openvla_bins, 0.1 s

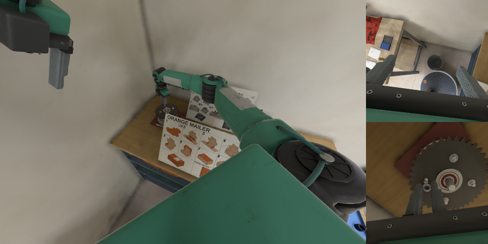R -136 -146 890, 1 66 75, 60 60 -53, 15. L -248 -52 172, -56 68 47, 25 -40 88, 110. Base. Head -30 49. Camera 715, 0 -66 -75

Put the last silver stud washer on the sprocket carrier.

128 130 130 128 128 128 21 128 128 128 128 128 128 255 128 128 128 128 128
